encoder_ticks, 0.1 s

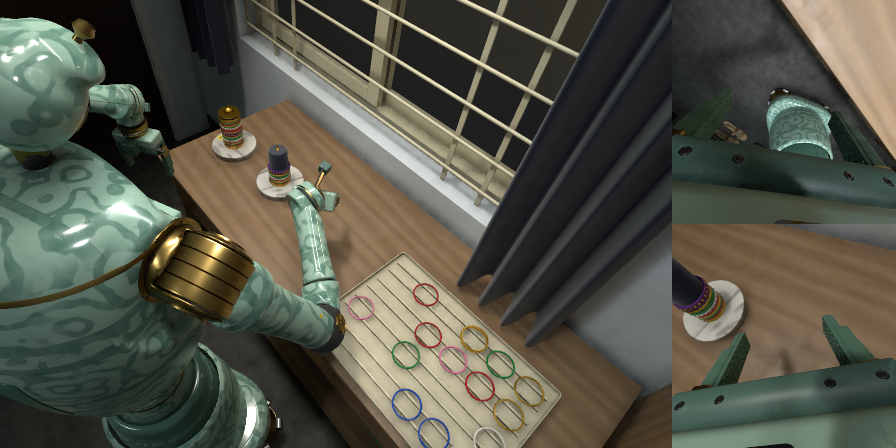R joints 26 26 -33 105 32 -72 -133, 566 -170 134, 72 16 -68, 22 -98 0, 84. L joints 80 60 -91 115 103 -94 95, 423 279 166, 1 0 -100, 17 -98 0, 110. Torso joints 319. Base. Camera -132 -501 980, 58 23 -78, 42 -90 5
2339,2341,1676,3242,2411,1225,536,84,2958,2730,1011,3352,3215,978,3123,110,319,0,0,2048

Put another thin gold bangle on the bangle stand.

2283,2389,1734,3285,2396,1210,594,84,2959,2730,1011,3353,3215,978,3124,110,319,0,0,2048
